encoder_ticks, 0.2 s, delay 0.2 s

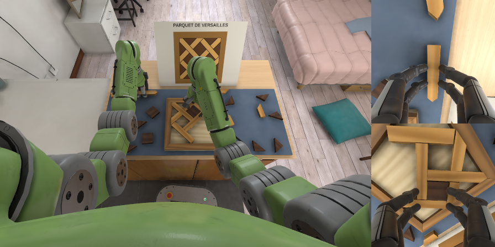R joints -24 19 10 86 115 153 85, 503 -6 70, 0 0 -100, 57 82 0, 54, tips 18 -35 146, 18 35 147, -18 35 147, -18 -35 147. L joints 9 20 31 47 138 122 -43, 596 275 34, 0 0 -100, 99 13 0, 20, tips 18 18 147, 18 -18 147, -18 -18 147, -18 18 147. Torso joints 747. Base. Head 5 64. Camera 96 8 752, 43 4 -90, 9 -100 0
1771,2266,2163,3025,3361,3793,3010,54,18,-35,146,18,35,147,-18,35,147,-18,-35,147,2145,2280,2398,2586,3618,3437,1556,20,18,18,147,18,-18,147,-18,-18,147,-18,18,147,747,0,0,2048,2110,2780

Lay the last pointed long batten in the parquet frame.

1884,2172,2272,3023,3330,3831,2604,57,18,-36,146,18,36,147,-18,36,147,-18,-37,147,2122,2219,2493,2619,3554,3542,1485,4,18,7,143,18,-3,142,-18,-4,141,-18,5,142,747,0,0,2048,2110,2780
